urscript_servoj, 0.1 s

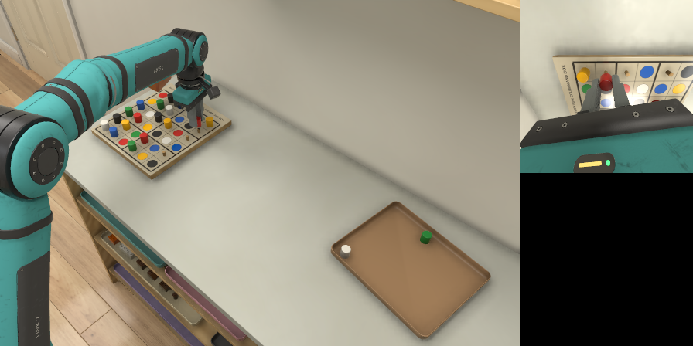R joints -43 22 87 0 71 -81, 646 552 68, 0 0 -100, -83 -56 0, 21. Camera 364 -394 886, 31 61 -73, 89 -45 0
servoj([-0.7565, 0.3921, 1.5103, -0.0003, 1.2386, -1.4077])
rq_move(207)

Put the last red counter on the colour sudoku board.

servoj([-0.7573, 0.3931, 1.5139, -0.0004, 1.2342, -1.4069])
rq_move(226)
